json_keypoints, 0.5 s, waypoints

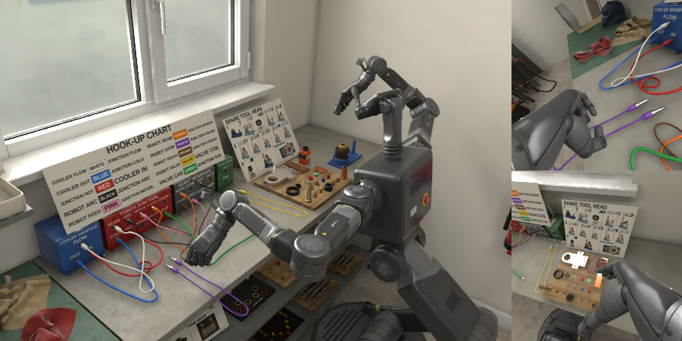R 395 -280 333, -27 55 -79, 94 -3 -34, 96, tips 15 -12 123, 21 106 124, 4 106 125, -13 107 122, -28 104 102. L 377 617 77, 23 0 -97, 3 -100 0, 11, tips 18 -29 107, 18 -65 107, 7 -44 74, -10 -40 65, -22 -39 59. Base. Camera -438 1335 974, 56 -68 -47, -76 -64 2
{"right": {"points": [426.9, -345.8, 427.4, 340.0, -278.0, 352.3, 449.0, -281.3, 312.8], "thumb": [15.0, -12.1, 123.1], "index": [21.1, 105.7, 124.2], "middle": [4.0, 106.3, 125.3], "ring": [-12.5, 106.7, 121.6], "little": [-28.1, 104.4, 102.2]}, "left": {"points": [349.8, 617.1, 193.8, 377.3, 602.1, 77.0, 376.5, 632.6, 76.9], "thumb": [17.5, -28.9, 106.6], "index": [17.8, -64.8, 107.4], "middle": [6.6, -44.0, 74.1], "ring": [-9.8, -39.8, 65.5], "little": [-21.5, -39.1, 59.2]}, "base": [0.0, 0.0, 0.000]}

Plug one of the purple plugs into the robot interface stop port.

{"right": {"points": [427.8, -346.0, 426.7, 340.9, -278.2, 351.6, 450.0, -281.5, 312.1], "thumb": [14.9, -12.0, 123.1]}, "left": {"points": [417.7, 610.3, 191.4, 445.1, 595.1, 74.5, 444.5, 625.5, 74.4], "thumb": [17.9, -29.1, 106.4], "index": [17.8, -64.6, 107.4], "middle": [6.6, -44.0, 74.3], "ring": [-9.9, -39.9, 65.6], "little": [-21.0, -39.8, 58.7]}, "base": [0.1, 0.0, 0.000]}
